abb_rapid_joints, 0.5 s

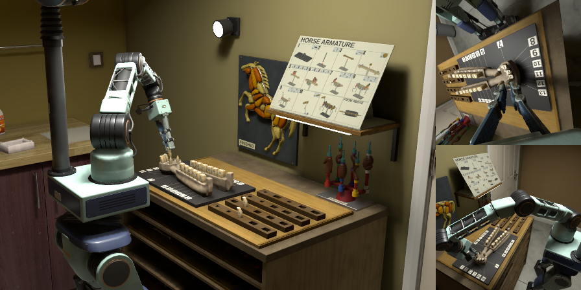R joints -51 59 -4 54 -16 88 51, 463 368 131, 2 -49 -87, -2 87 -49, 12. Torso joints 407. Base. Camera -711 -1538 767, 57 77 -27, 80 -60 1
MoveAbsJ [-51.5,59.4,-4.0,54.4,-16.1,88.1,50.8], vmax, fine, tool0;
g_MoveTo 11.9;
Set_torso [407.2];
Set_base [0.0,0.0,0.0];

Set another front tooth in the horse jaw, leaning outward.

MoveAbsJ [-51.5,59.7,-4.0,55.0,-16.0,87.1,51.0], vmax, fine, tool0;
g_MoveTo 0.1;
Set_base [-0.1,0.0,0.0];
